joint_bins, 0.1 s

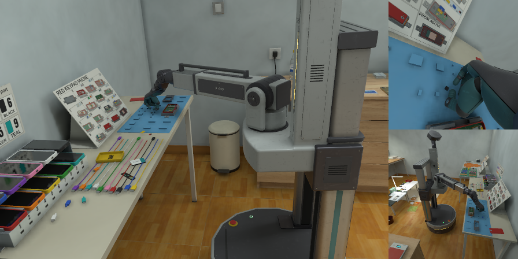R joints 41 88 131 5 -51 -10, 608 -454 797, 0 -1 -100, 84 -55 0, 0, tips 17 34 104, 19 61 104, 6 36 87, -8 31 78, -18 32 70. Torso joints 517. Base. Camera 218 1200 1405, 9 -91 -40, -100 -7 -7

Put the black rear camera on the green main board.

127 126 127 126 130 131 0 128 128 128 128 128 128 128 128 128 128 128 128 128 128 128 128 128 128 128
